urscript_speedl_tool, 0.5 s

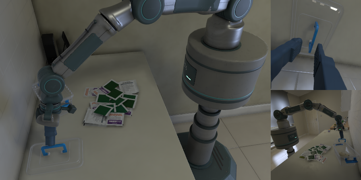R -306 670 553, -17 97 -17, 20 -13 -97, 33. Camera 1514, 0 62 79, 100 0 0

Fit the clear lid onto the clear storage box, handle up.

speedl(in_tool([0.015, -0.011, 0.081, -0.01, 0.00, 0.00]), a=5)
rq_move(215)
